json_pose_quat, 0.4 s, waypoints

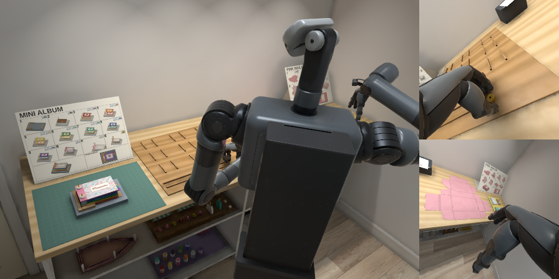R 538 -282 338, 0 0 -100, 100 0 0, 96, tips 17 -13 122, 29 106 123, 6 107 125, -18 107 121. L 456 202 22, -2 0 -100, -60 -80 1, 33, tips 17 -22 124, 26 -71 124, 6 -72 124, -13 -40 67. Base. Camera -700 115 847, 84 15 -52, 21 -97 7
{"right": {"position": [0.538, -0.282, 0.338], "rotation": [0.001, -0.707, -0.707, 0.000], "gripper": 0.096, "thumb": [0.017, -0.013, 0.122], "index": [0.029, 0.106, 0.123], "middle": [0.006, 0.107, 0.125], "ring": [-0.018, 0.107, 0.121]}, "left": {"position": [0.456, 0.202, 0.022], "rotation": [0.005, 0.949, -0.314, -0.007], "gripper": 0.033, "thumb": [0.017, -0.022, 0.124], "index": [0.026, -0.071, 0.124], "middle": [0.006, -0.072, 0.124], "ring": [-0.013, -0.040, 0.067]}, "base": [0.000, 0.000, 0.000]}

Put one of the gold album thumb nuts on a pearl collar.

{"left": {"position": [0.456, 0.201, 0.021], "gripper": 0.024, "thumb": [0.017, -0.026, 0.124], "index": [0.026, -0.067, 0.125], "middle": [0.006, -0.067, 0.125]}}
